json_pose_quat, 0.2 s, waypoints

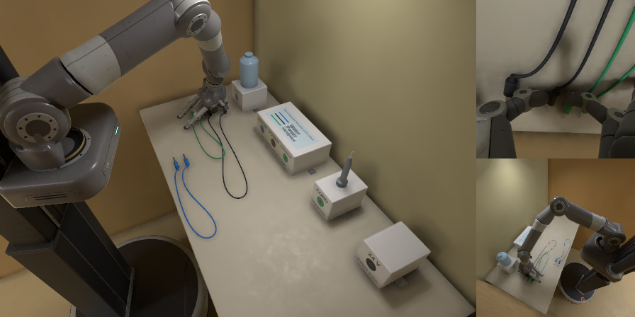R 402 501 5, -18 24 -95, -89 -46 5, 22, tips 0 -23 157, 30 124 157, 0 22 160, -30 124 157. Base. Camera 441 -551 816, 5 69 -72, 99 -11 -3
{"arm": {"position": [0.402, 0.501, 0.005], "rotation": [0.054, -0.843, 0.517, 0.141], "gripper": 0.022, "thumb": [0.000, -0.023, 0.157], "index": [0.030, 0.124, 0.157], "middle": [0.000, 0.022, 0.160], "ring": [-0.030, 0.124, 0.157]}, "base": [0.000, 0.000, 0.000]}

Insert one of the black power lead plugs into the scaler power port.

{"arm": {"position": [0.402, 0.502, 0.003], "rotation": [0.053, -0.842, 0.517, 0.143], "gripper": 0.016, "thumb": [0.000, -0.020, 0.158], "middle": [0.000, 0.018, 0.161]}}
